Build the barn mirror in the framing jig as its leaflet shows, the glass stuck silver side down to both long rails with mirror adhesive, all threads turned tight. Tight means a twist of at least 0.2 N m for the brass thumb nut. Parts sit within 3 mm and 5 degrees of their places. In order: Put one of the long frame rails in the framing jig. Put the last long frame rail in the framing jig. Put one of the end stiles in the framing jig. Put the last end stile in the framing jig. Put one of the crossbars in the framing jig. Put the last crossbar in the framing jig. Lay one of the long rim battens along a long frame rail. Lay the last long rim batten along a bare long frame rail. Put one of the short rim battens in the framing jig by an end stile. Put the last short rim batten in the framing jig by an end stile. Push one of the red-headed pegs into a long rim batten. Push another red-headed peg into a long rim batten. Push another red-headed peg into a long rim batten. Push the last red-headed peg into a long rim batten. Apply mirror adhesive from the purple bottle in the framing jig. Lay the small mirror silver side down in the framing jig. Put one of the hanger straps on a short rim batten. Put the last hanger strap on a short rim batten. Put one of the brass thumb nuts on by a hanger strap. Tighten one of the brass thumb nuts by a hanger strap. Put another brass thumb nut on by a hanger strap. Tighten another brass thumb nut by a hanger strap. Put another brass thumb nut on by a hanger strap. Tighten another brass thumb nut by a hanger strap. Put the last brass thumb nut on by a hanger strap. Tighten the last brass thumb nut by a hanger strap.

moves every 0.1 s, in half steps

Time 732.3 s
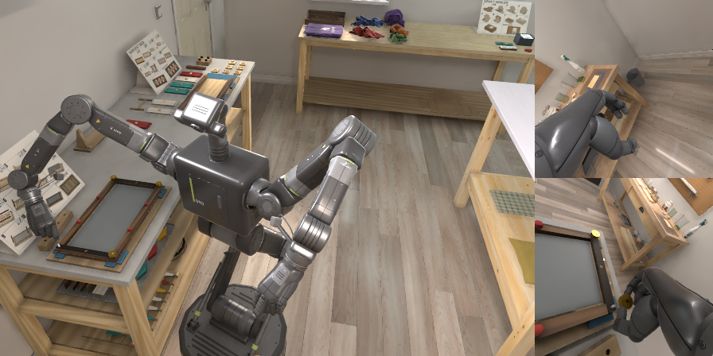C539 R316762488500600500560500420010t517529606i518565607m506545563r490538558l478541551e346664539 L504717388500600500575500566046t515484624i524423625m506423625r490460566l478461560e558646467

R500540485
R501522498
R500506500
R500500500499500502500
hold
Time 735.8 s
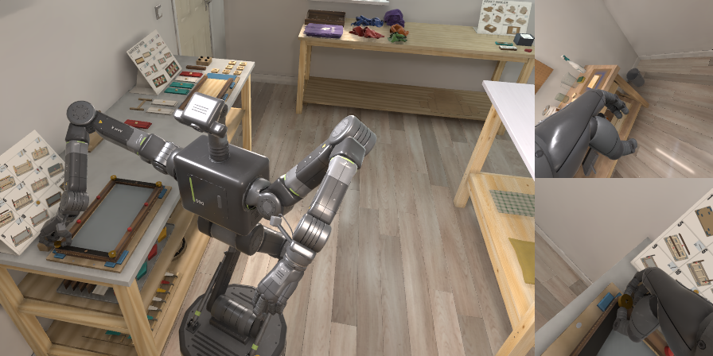C539 R316775487501600498400501504010t517529606i518564607m506545563r490538558l478541551e339682554 L504717388500600500575500566046t515484624i524423625m506423625r490460566l478461560e558646467

R498498495503610499500e488482382
R495498496501610498500
R495500496501608498500
R495500496501604498500
R497498497501574498500
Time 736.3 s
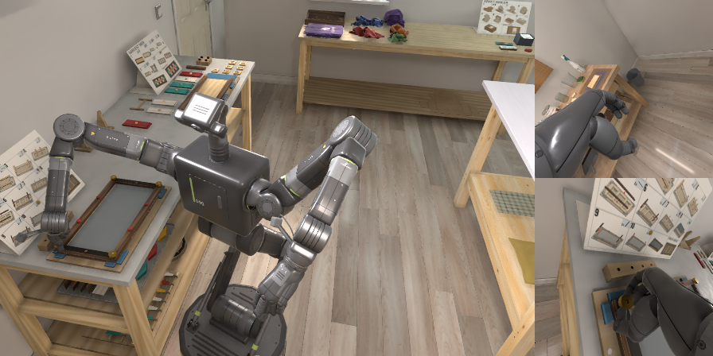C539 R317775486500600498440501580010t517529606i518564607m506545563r490538558l478541551e337680529 L504717388500600500575500566046t515484624i524423625m506423625r490460566l478461560e558646467

hold
R495498497498506499500
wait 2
Rt500501500i500499500
Rt500499500i500501500
Ri500501500
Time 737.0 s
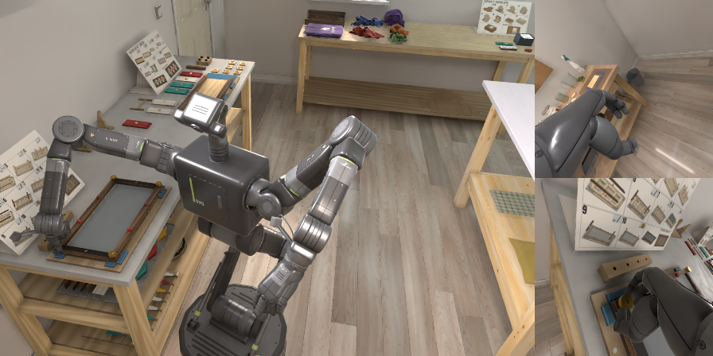C539 R317774486501600498452502588011t516528607i518565607m506545563r490538558l478541551e337681527 L504717388500600500575500566046t515484624i524423625m506423625r490460566l478461560e558646467

Rt500498500i500502500
Rt500497500i500502500
Rt500495501i500505500m500500501
Rt500493500i499507500m500499505r500500502l500499502
Rt500496499m500500506r500501505l500499505
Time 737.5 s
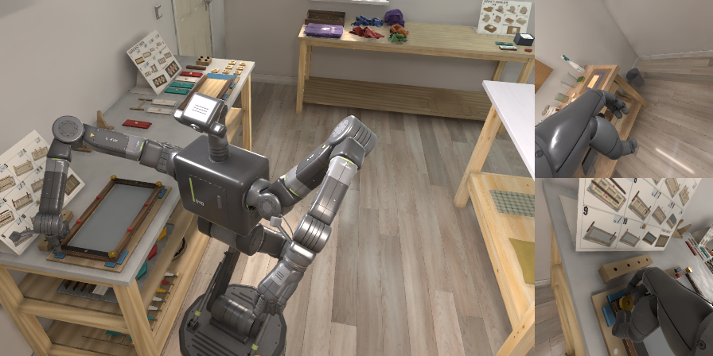C539 R316774486501600498452502588020t516522607i517570607m506544565r490538559l478540552e337681527 L504717388500600500575500566046t515484624i524423625m506423625r490460566l478461560e558646467

Rt500498499m500500506r500501504
Rm500500506
Rm500499505r500502503l500500502
hold
R501496498r500501503l500500502
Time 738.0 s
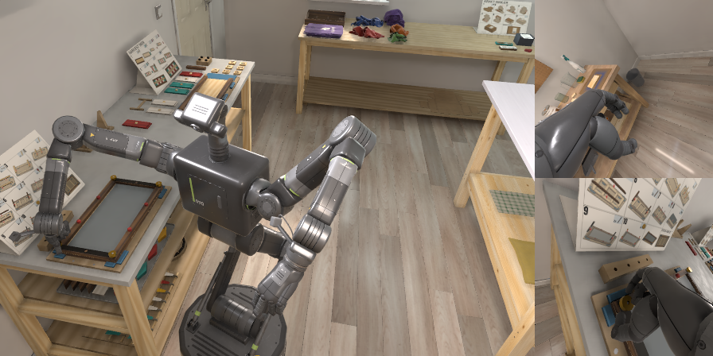C539 R316775486501600498452502588023t516520606i517573607m506543574r490540565l478540557e337681527 L504717388500600500575500566046t515484624i524423625m506423625r490460566l478461560e558646467

R500492500
R500488500
R500484500l501499501
R500480500
R502480501
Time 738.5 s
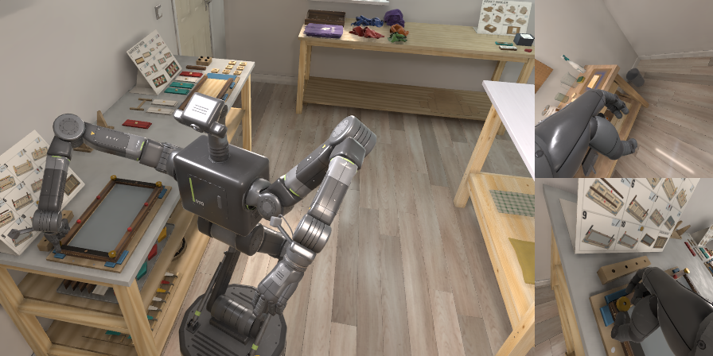C539 R316771486501600498452502587023t516520606i517573607m506543574r490540566l479539559e338679528 L504717388500600500575500566046t515484624i524423625m506423625r490460566l478461560e558646467

R502484501
R500488500
hold
hold
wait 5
Rt500500501i500501502
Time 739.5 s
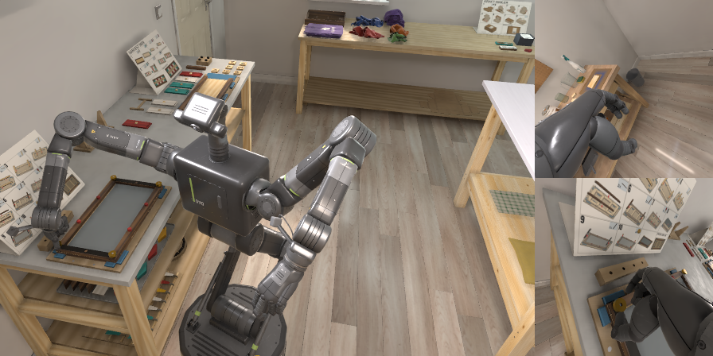C539 R316769486501600498452502588023t516520606i517573608m506543574r490540566l479539559e338678529 L504717388500600500575500566046t515484624i524423625m506423625r490460566l478461560e558646467

Rt501497507i500506509m499500509
Rt501487515i501517516m499508529
Rt500476516i504526514m499535546
Rt500474508i506520506m501557538
Rt499482501i504509500m501545519
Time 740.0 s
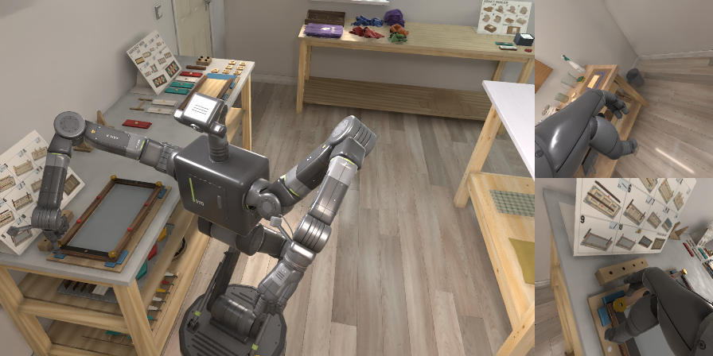C539 R316769486501600498452502587086t517494624i521602626m506587625r490540566l479539559e338678529 L504717388500600500575500566046t515484624i524423625m506423625r490460566l478461560e558646467

Rt498491499i503504499m501528502
Rm500513499
hold
R500498500500496500500t500509501i501496500m500494500
R500498500500480500500t500511501i501489501m500487500
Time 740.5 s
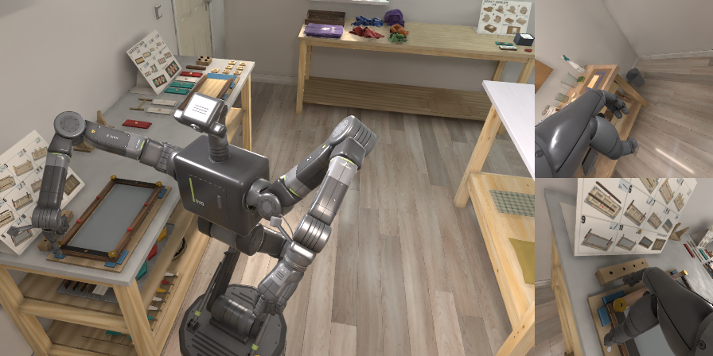C539 R316769486501600498449502586092t515493624i523601626m506601625r490540566l479539559e338678530 L504717388500600500575500566046t515484624i524423625m506423625r490460566l478461560e558646467

R500500500500458500500t500513500i500489500m500487500
R500500500499428502500t500513500i500493499m500488500
R500498500499404502500t500513500i500492499m500488500
R500498500499394502500t500514500i500488500m500488500
R500498500499394502500t500512500i500488500m500488500
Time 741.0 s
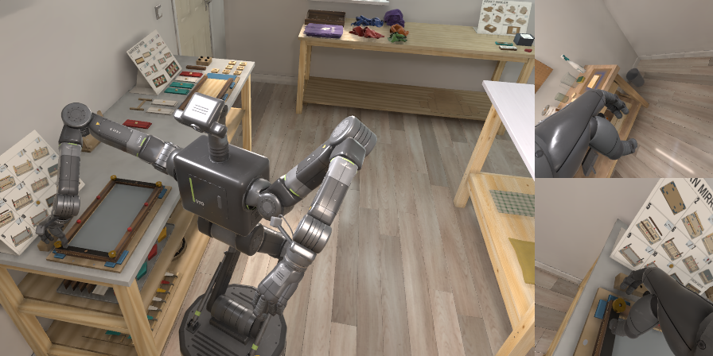C539 R316769486501600498404502528052t515514624i524583625m506580625r490540566l479539559e339679545 L504717388500600500575500566046t515484624i524423625m506423625r490460566l478461560e558646467

R500500500499400502500t500510500i500488500m500488500e511538615
R500500500498404504500t500507500i500489500m500495500e519540608
R501500498498406504500t500502500i500495500m500496500e527514585
R502500496499408502500t500502500i500496500
R499498497499414502500r500500499e533448520
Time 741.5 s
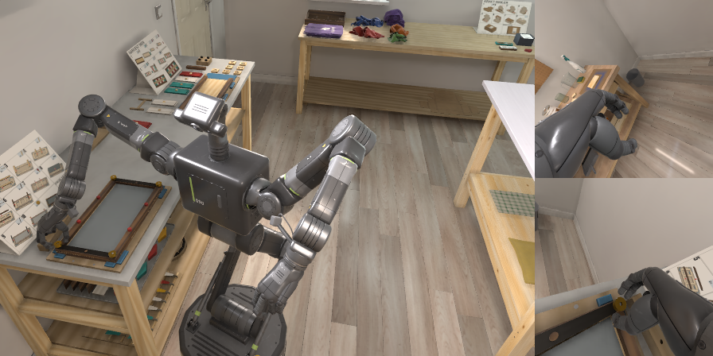C539 R317769486501600498418500443033t515522624i524571625m506571625r490540566l479539559e344683568 L504717388500600500575500566046t515484624i524423625m506423625r490460566l478461560e558646467

R498500499499424502500t500506499i500496499m500496499r500500497l500501498
R500500500500430500500t500501500i500499500m500499500r499500500l500500501
R496498500499436502500i500501500r500500501l500500501
R493494497498444504500m500502501e522402361
R496496494499448502500e513442381
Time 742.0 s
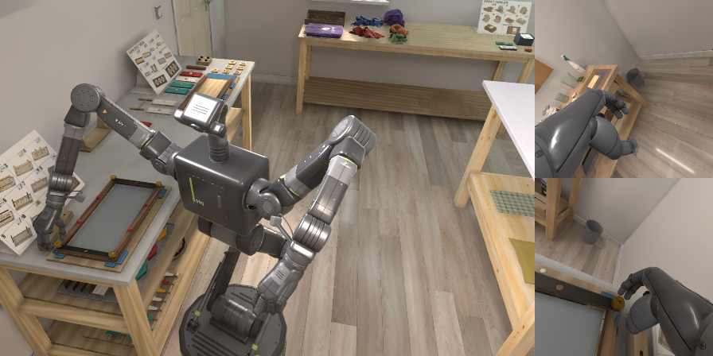C539 R316769487499600498459498409031t515524624i524570625m506570625r490540566l479539560e351661550 L504717388500600500575500566046t515484624i524423625m506423625r490460566l478461560e558646467

R503498495500448500500e501482430
R502500496498440499500e490508465
R501500498498420499500e479526479
R500500500500402500500e468540479
R499500502502394501500e464548481
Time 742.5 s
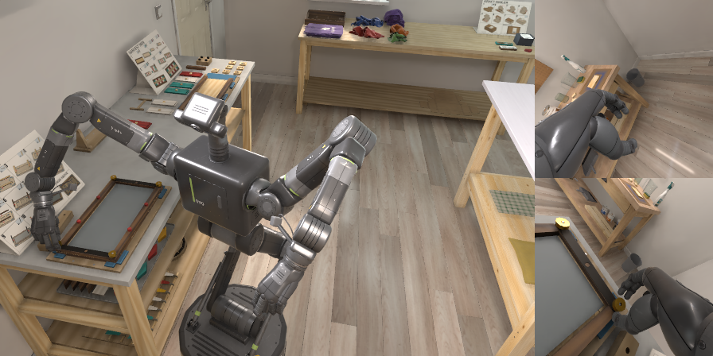C539 R316769486500600498533498406031t515524624i524570625m506570626r490540566l479539560e347663539 L504717388500600500575500566046t515484624i524423625m506423625r490460566l478461560e558646467

R500500500500408500500
R500502500500450500500
R501500498500484500500
hold
hold
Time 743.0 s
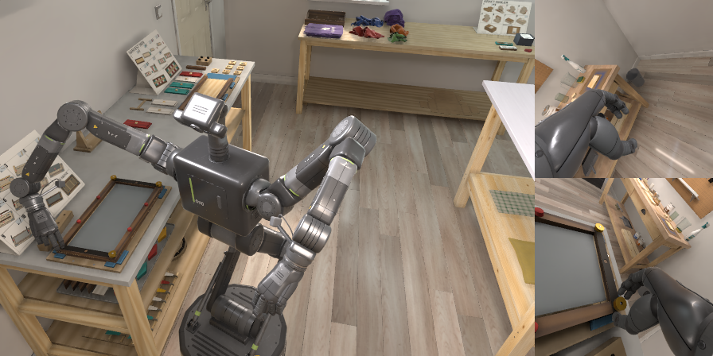C539 R316769487501600498562498421031t515524624i524570625m506570626r490540566l479539560e343669536 L504717388500600500575500566046t515484624i524423625m506423625r490460566l478461560e558646467

hold
hold
R499498497
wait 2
R501498498
hold
Rt500501500i500499500m500498500
R503500499502502501500t500505500i500496500m500495500
R505502498504504502500i500496500m500494500
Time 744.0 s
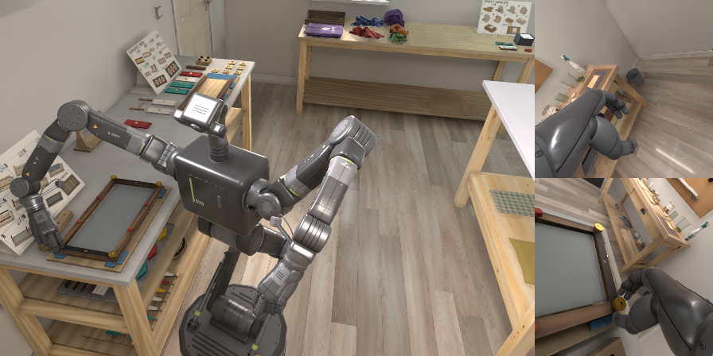C539 R316769486501600498561498421028t515525624i524569625m506568626r490540566l479539560e343668535 L504717388500600500575500566046t515484624i524423625m506423625r490460566l478461560e558646467

R503502497504510502500t500504500i500496500m500494500
R501500498502518501500t500504500i500496500
R501498498500550500500t500503499i500499500m500498499
R501500498500584500500t501516495i499494498m500492496r500501498l500500498
R503498499500604500500t503528489i498488496m499487494r500500497
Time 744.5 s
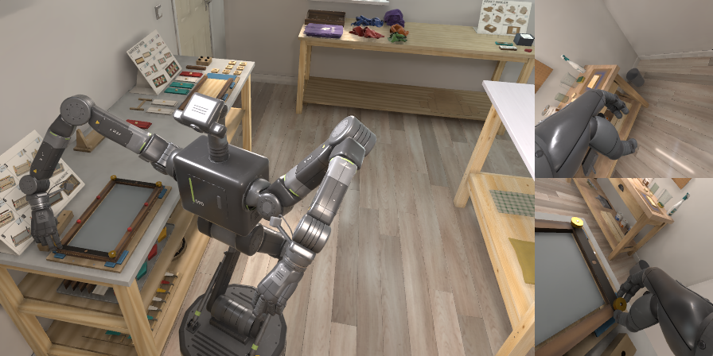C539 R316770486500600500529500404018t514529624i524564625m506562625r490540566l479539559e346664540 L504717388500600500575500566046t515484624i524423625m506423625r490460566l478461560e558646467

R503498499500608500500t505530488i498487495m499488494l501500497
R501496498500606500500t506530488i498486495m500487494r500500497
R503496499500604500500t506528489r500500497l501501497
R503498497500602500500t506527489i498487496m500488495r500500497
R503498497500600500500t505524491i498489497m499489496r499500497l500500498e479554554
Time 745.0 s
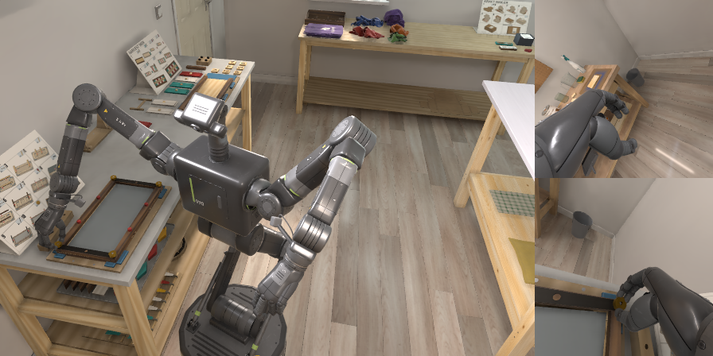C539 R316770486500600500446500416016t513532624i524563625m507561624r491540561l479540555e349665557 L504717388500600500575500566046t515484624i524423625m506423625r490460566l478461560e558646467

R502498496500602500500t505519494i499491498m499491497r499500497l500500498
R500498496502604501500t505515495i499492498m499492497l500500498e469534468
R500498496502608501500t504513496i499493498m499494498r500501498l500501498e472514428
R500498496502608501500t502511497i499495498m500496498
R500498496500612500500t502510497i499494498m500497499l500501499e486492392
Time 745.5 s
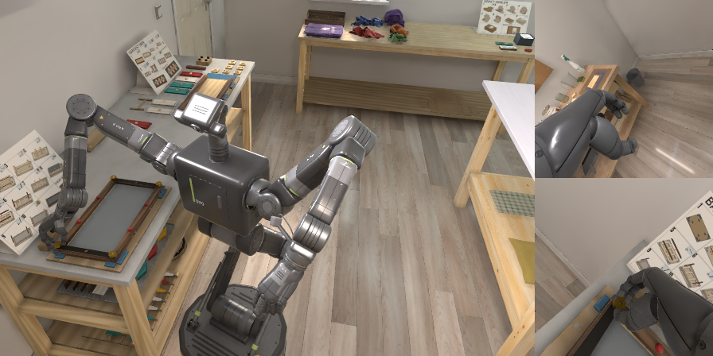C539 R317769487500600500400500505017t516531624i524564625m506561625r490541557l479541552e342673547 L504717388500600500575500566046t515484624i524423625m506423625r490460566l478461560e558646467

R497498497500610500500t502511497r500501499l500501499
R497498497502612501500t502515496i499493498m500495498
R499498497500610500500t503517495i499492498m500494498r500501499
R499498497500590500500t503518494i499491497m500493497r500502499
R499498497500548500500t503517495i498491498
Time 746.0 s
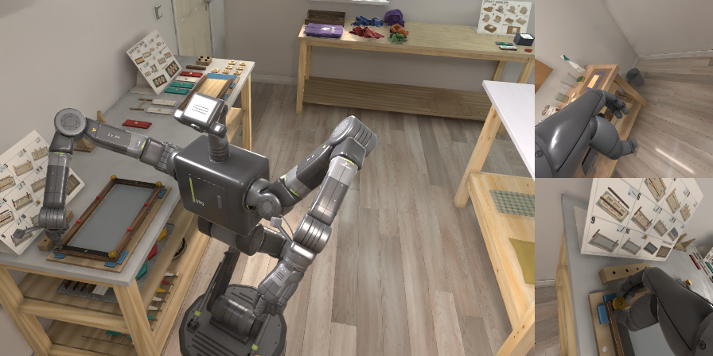C539 R317770486500600500445500584016t515531624i524563625m506561625r490542556l478542551e341674526 L504717387500600500575500566046t515484624i524423625m506423625r490460566l478461560e558646467

Rt503515496i498492498m500494498
hold
Rt504513496i499494498m500495498
Rt503511497i499495498m500496498
Rt503509498i499496499m500497499
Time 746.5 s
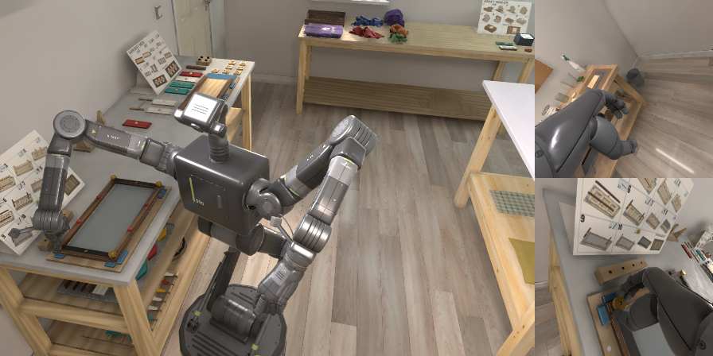C539 R317769486500600500451500587017t515530624i524564625m506562625r490543556l478542551e341674524 L504717388500600500575500566046t515484624i524423625m506423625r490460566l478461560e558646467

R496498498t503508498i499495499
R496498500t503509498
hold
Rt503508498m500498499
Rt503507498i500497499r499500501
Rt502506499i500498499m500499500r500500501l500500501
Rt501502500i500499500
R498498499500496500500t500499500i499500500m500501500r500500499l500500499
R498498499500490500500i500501500r500500499l500500499
R498500499500482500500t500499500i500502500m500502500
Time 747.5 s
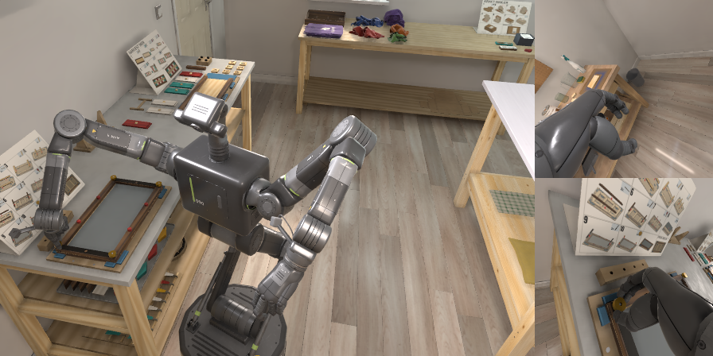C539 R317769486500600500447500585021t515528625i524565625m506563626r490543556l478542551e341674525 L504717388500600500575500566046t515484624i524423625m506423625r490460566l478461560e558646467

R498500499500450500500t500498500i500503500m500502500
R498498499500414500500t500495500i500505500m500506500r500500501l501500501
R500498500500394500500t500495500m500508500r500500503l500500501
R502498501500390500500t500498500m500505500r500499504l500499504e505498595
R502500501500390500500r500498506l501498506
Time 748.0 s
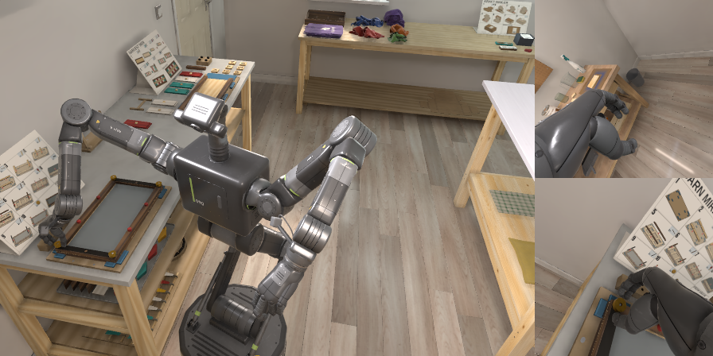C539 R316769486500600500402500519032t515523625i524570625m506571626r490542559l478541553e341672541 L504717388500600500575500566046t515484624i524423625m506423625r490460566l478461560e558646467

R500500500500392500500r500499504e513514610
R501500498500390500500r499500503l500500503e521506598
R501500498500392500500r500500502l500500502
R501498498500400500500r500500502e531466529
R500498500500408500500
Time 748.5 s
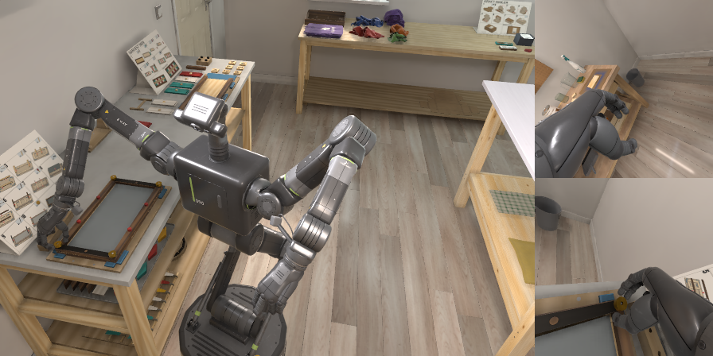C539 R317769486500600501429500430032t515523625i524570625m506571626r490541564l478540558e347671561 L504717388500600500575500566046t515484624i524423625m506423625r490460566l478461560e558646467

R498498499500416500500r500499501l501500501
R495498496500418500500r500499501
R495498496500416500500r500499501
R497498497498408499500e491494428
R501498498499400497500e476524461
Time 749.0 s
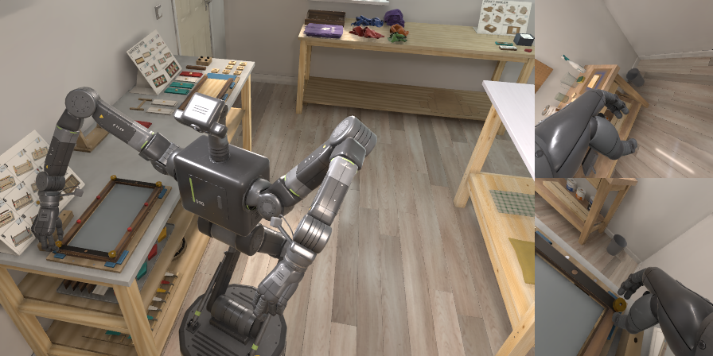C539 R317769486499600500502500400032t515523625i524570625m506571626r490540566l479540559e350660541 L504717387500600500575500566046t515484624i524423625m506423625r490460566l478461560e558646467

R500500500501392498500
R500502500501392498500e464550473
R500500500501424498500
R500498500501468498500
hold
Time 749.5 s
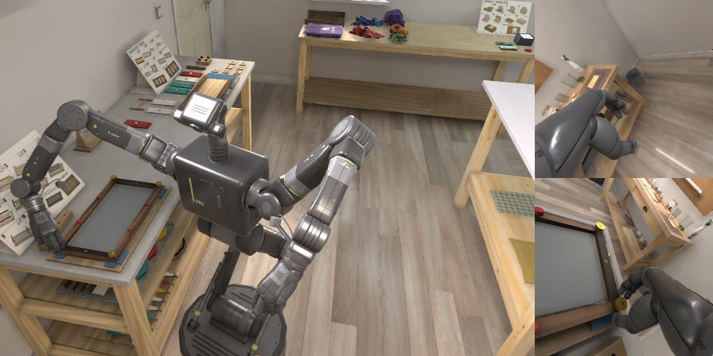C539 R316769487500600500562500421032t515523625i524570625m506571626r490540566l479540559e343668535 L504717388500600500575500566046t515484624i524423625m506423625r490460566l478461560e558646467

hold
hold
R501500498500500500500
R499500497t500505500i500496500m500495500
R499500497500502500500t500506500i500495500m500494500
R499500497500508500500t500506500i500495500m500494500
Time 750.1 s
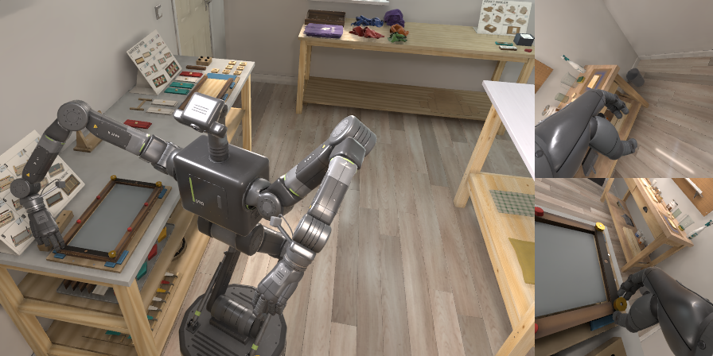C539 R316769486500600500561500421024t515527625i524567626m506567626r490540566l479540559e343668535 L504717388500600500575500566046t515484624i524423625m506423625r490460566l478461560e558646467

R501500498500514500500t500503499i500499499m500498499
R501500498500530500500t501513496i499494498m500494497r500500499l500500499
R501500498500564500500t503525491i498488496m499489495r500500497l500500497
R502498496498594499500t504529489i498486496m499487495
R502496496498606499500t505532486i498485495m499487494r500500497l501500497
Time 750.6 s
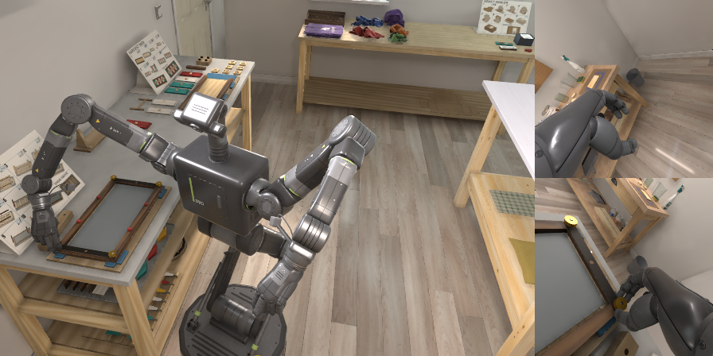C539 R316770486500600500522500402016t513531624i523563624m506561624r490540563l479540557e346664542 L504717388500600500575500566046t515484624i524423625m506423625r490460566l478461560e558646467

R502496496500610500500t506531487i498486495m500489495r500500497
R502498496500610500500t506528489i498487496m500490496l500501498
R502498496500606500500t505524491i498489497m500492497r500500497l500500498
R502498496502606501500t505521492i499491497m500493497l500500498e488544560
R500498496502604501500t504515495i499494498m500496498r500501497l500501498
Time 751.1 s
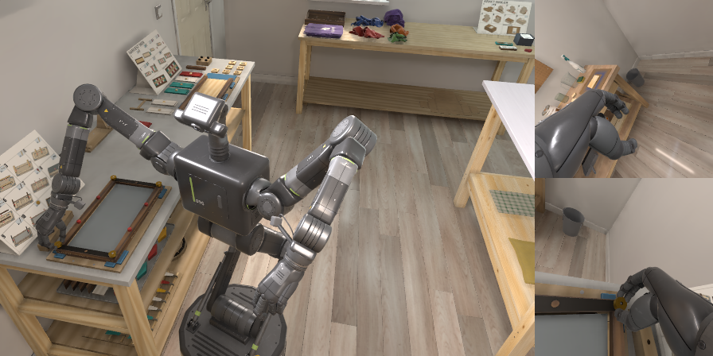C539 R317770486500600500431500427016t513531624i523563625m506562625r490540559l479540553e348666557 L504717388500600500575500566046t515484624i524423625m506423625r490460566l478461560e558646467

R500498496500606500500t504512496i499495498m500496498l500501498e471540487
R499498497500608500500t504511497m499497499e471520443
R497498497502610501500t504513496i499494498m499496498r499501499l500501499
R498498495502610501500t504520493i499490497m499493497e484494396
R497498497500610500500t504524492i498489497m500492497r500501499
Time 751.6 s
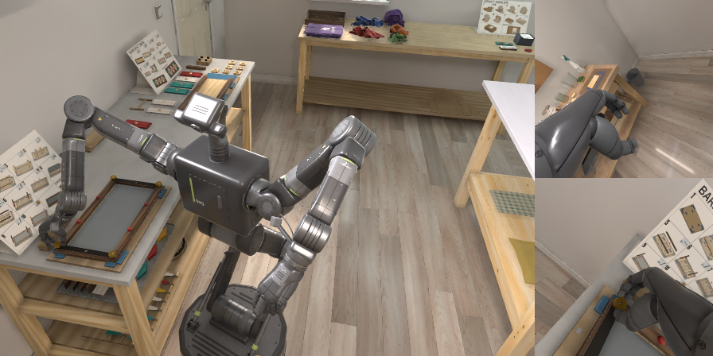C539 R317770486500600500401500517017t515531624i524564625m506562624r490542557l478542551e342672543 L504717388500600500575500566046t515484624i524423625m506423625r490460566l478461560e558646467

R497498497500610500500t504526490i498488496m500491496r500502499
R497496497502612501500i498488496
R497498497502604501500t505524491m500492497
R499498497500566500500t505523492i498489497m500493498
R498496499500524500500t505521493i499490497m500494498
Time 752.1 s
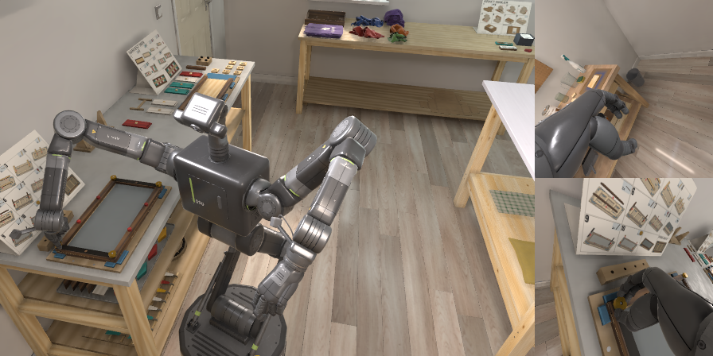C539 R317770486500600500450500586016t514532624i523564625m506562624r490543556l478542551e341674524 L504717387500600500575500566046t515484624i524423625m506423625r490460566l478461560e558646467

Rt504519494
Rt504516495i499491497m500495498
Rt503511497i499494498m500497499
R496498498500498500500t501504499i499498500m500499500
R496498498500496500500t500500499i500501500m500501500
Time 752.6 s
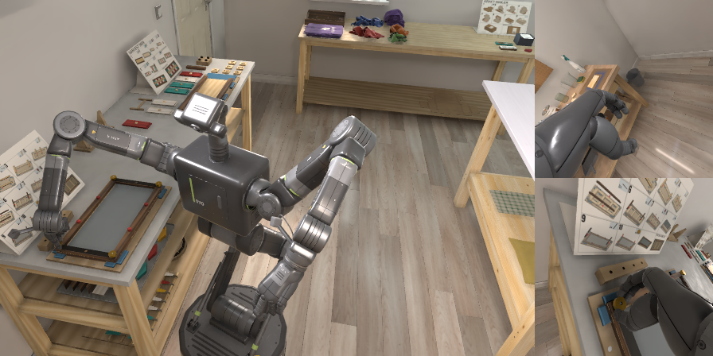C539 R317770486500600501451499587018t514530624i524564625m506562625r490543556l478542551e341674524 L504717388500600500575500566046t515484624i524423625m506423625r490460566l478461560e558646467

R498498499498490499500t500499500i500501500m500501500
R498498499498480499500t500499500i500502500m500502500
R498500499500446500500t500499500i500503500m500502500
R498500499500410500500t501495500i500505500m500506500r500499501l500499501
R500498500500392500500t501494500i500503500m500506500r500500503l500500503e504486577
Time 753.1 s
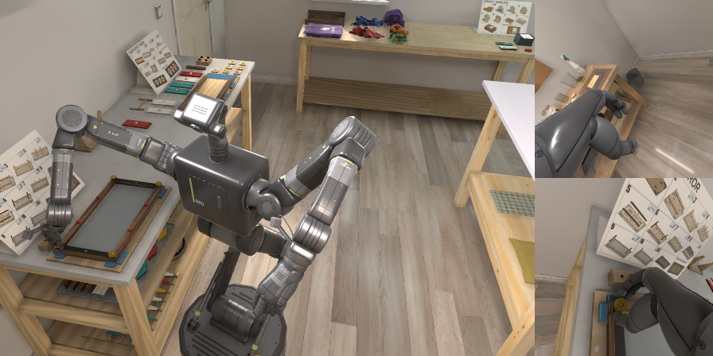C539 R316770486500600500416500554028t514525624i524569625m506568625r490543557l478541552e341672531 L504717387500600500575500566046t515484624i524423625m506423625r490460566l478461560e558646467

R502498501500390500500t501496500r500499505l501498505
R502498501500390500500t500499500m500501500r500499503l500499503
R502500501500390500500r500497504l501498503e513512611
R501500498500390500500r500499504l501498503e523502594
R501500498500392500500r500499505l501499503e530484564
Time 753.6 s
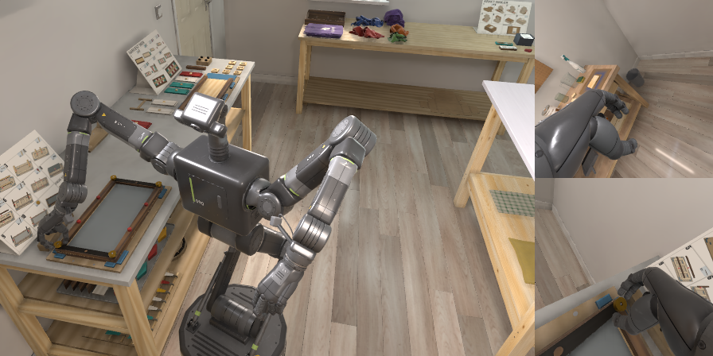C539 R317770486500600501410501457032t515523624i524569625m506570625r490540564l479538558e344673556 L504717388500600500575500566046t515484624i524423625m506423625r490460566l478461560e558646467

R501500498500400500500r500500502
R498498499500408500500r500500502
R496498498498414499500r500500501l500500501
R495498496498414499500
R497498497500410500500e502472410
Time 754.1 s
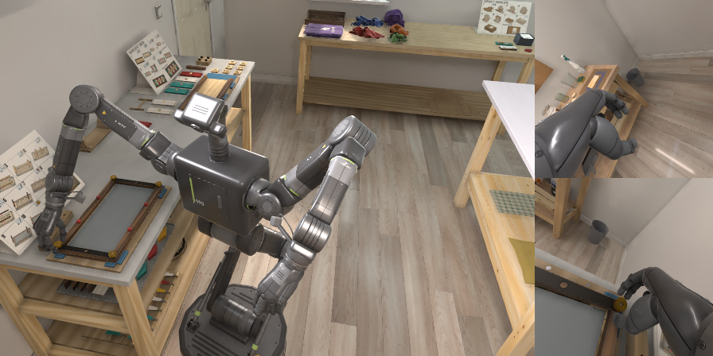C539 R317770486499600500472500404032t515523624i524569625m506570625r490540566l479539560e350661548 L504717388500600500575500566046t515484624i524423625m506423625r490460566l478461560e558646467

R499498497501404498500
R500500500501396498500e475526458
R500500500501392498500
R500500500501398498500
R498498499501436498500
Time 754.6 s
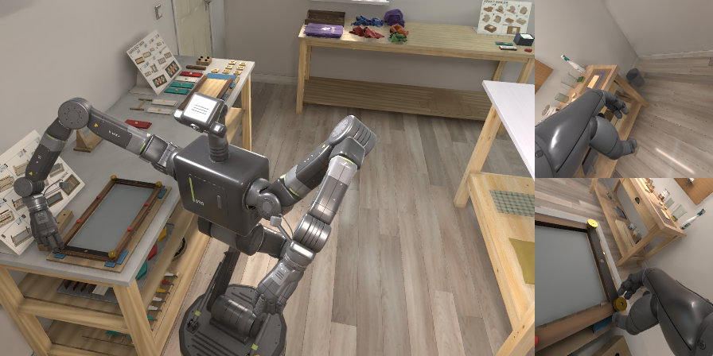C539 R316770486499600501559501419032t515523624i524569625m506570625r490540566l479539560e344666535 L504717388500600500575500566046t515484624i524423625m506423625r490460566l478461560e558646467

R501500498501476498500
hold
R503498499
hold
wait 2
R502498496
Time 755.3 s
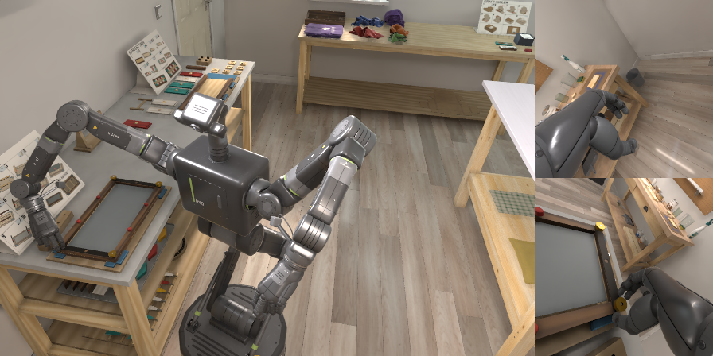C539 R317770486500600501562501421032t515523624i524569625m506570625r490540566l479539560e344668533 L504717388500600500575500566046t515484624i524423625m506423625r490460566l478461560e558646467

hold
hold
hold
R500500500498502499500t500505500i500495500m500495500
R499500502498504499500
R499500502498512499500t500504500i500495500m500495500
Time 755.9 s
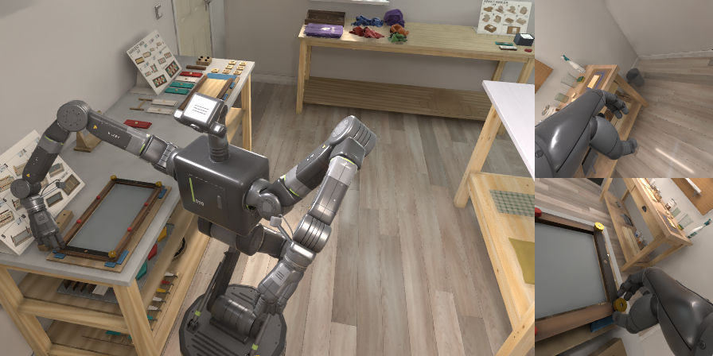C539 R317770486500600500561500421026t515526624i524567625m506567625r490540566l479539560e343668534 L504717388500600500575500566046t515484624i524423625m506423625r490460566l478461560e558646467

R498500499500524500500t500504500i500497500m500496500
R499498497499556502500t500499500i499500500m501500500
R501498498499590502500t501512497i499494498m500495498r500500498l500501499
R503498499500606500500t503524491i498488496m499490495r500500497l501500497
R503498499500608500500t505532486i498485494m499486493r500500497l501500497
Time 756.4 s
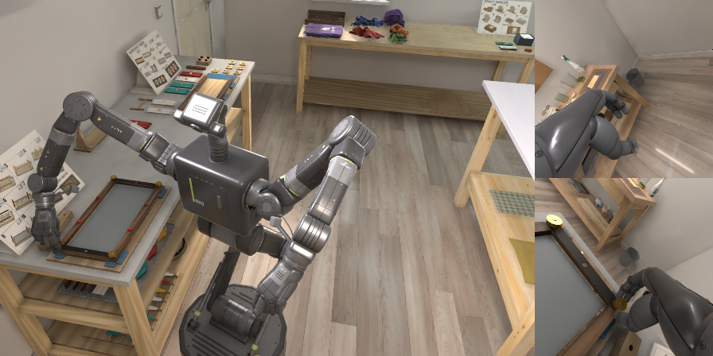C539 R316770486500600500506500400017t513530624i524563625m506562624r490540564l479539558e348662543 L504717388500600500575500566046t515484624i524423625m506423625r490460566l478461560e558646467

R501498498500606500500t506530488r500500497l501500497
R503498499500602500500i498484495m500487495r500500497l501500497
R502498496500600500500t505527489m500488495r500500497e489544572
R502498496500600500500t505525491i497486496m499489496r500500497l500500498
R502498496500602500500t505521493i497489496m499491496r500501497l500500498e472548505
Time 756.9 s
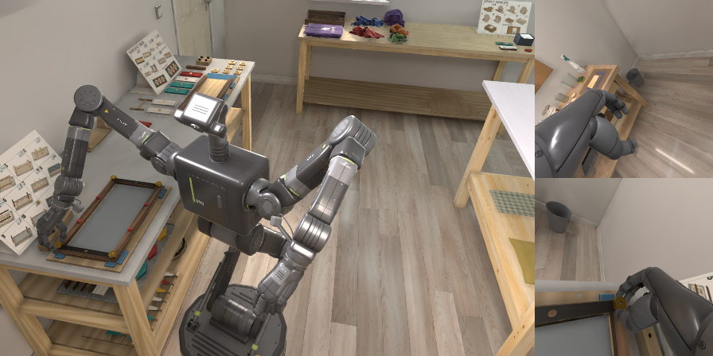C539 R316770487500600500423500436016t513531623i524562625m507562624r490540560l479539554e347669559 L504717388500600500575500566046t515484624i524423625m506423625r490460566l478461560e558646467

R500498496502606501500t505517495i498491497m499493498l500501498
R500498496502608501500t503513496i499492497m500495498r500501498e472510421
R499498497500608500500t503511497i499493498m500497499l500501499
R497498497500610500500t502510497i499494498r499501499l500501499e489488389
R497498497500612500500t502512497i498493498
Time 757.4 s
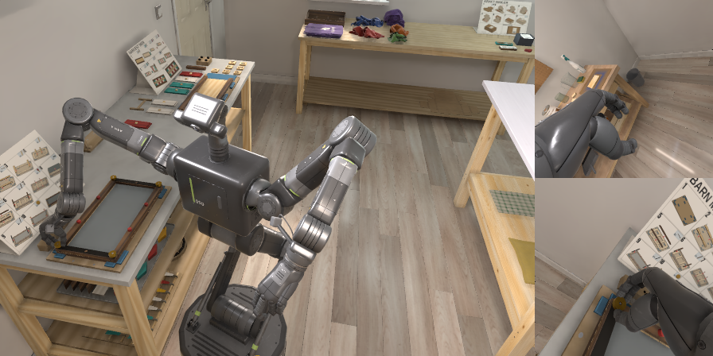C539 R317770487500600500404500529018t515529624i524563625m506561624r490541557l479540552e341673541 L504717388500600500575500566046t515484624i524423625m506423625r490460566l478461560e558646467

R497498497502610501500t502515496i498492498m500496498r499501499l500501499
R497498497501610498500t503517495i498491497m500495498r500501499
R499498497501580498500t503519495i499490497m500494498r500502499
R499498497500538500500t503518495
Rt503517495
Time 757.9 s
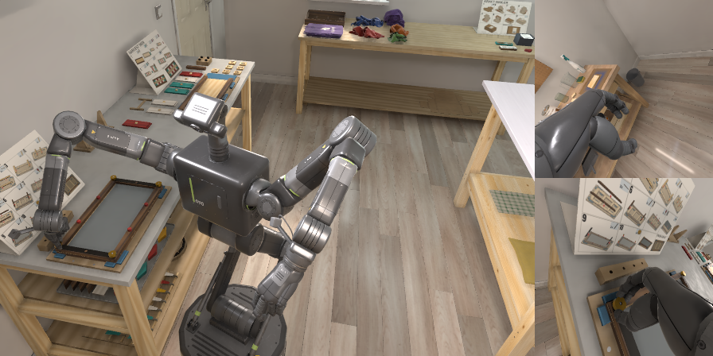C539 R317770486500600501451499587017t514530624i524562625m506562625r490543556l478541551e341674524 L504717387500600500575500566046t515484624i524423625m506423625r490460566l478461560e558646467

Rt504513496i498492498m500495498
Rt503509498i498495499m500497499
Rt503508498m500498499
Rt502507498i499495498
R496498500t502506498m500498499r500499501l500500501
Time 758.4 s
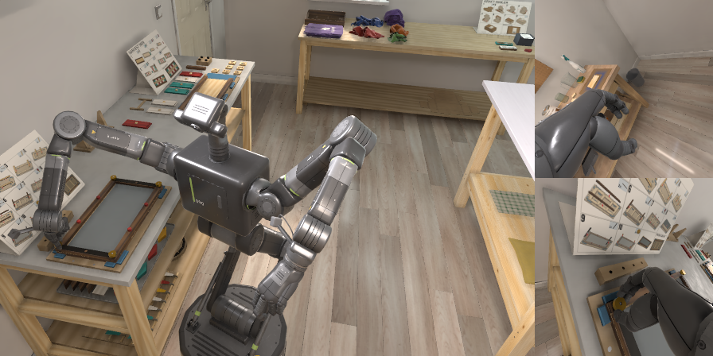C539 R317770486500600501451500587018t514529624i523563625m507562625r490543556l478541551e340675524 L504717388500600500575500566046t515484624i524423625m506423625r490460566l478461560e558646467

hold
R496498498t503510498i500494499
Rt504516496i499493498m499495498
Rt504522493i499490497m499492497
R498500499
Ri498489496r500501499
Rl500500499
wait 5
R498498499500498500500t505519495i499490497m500494498
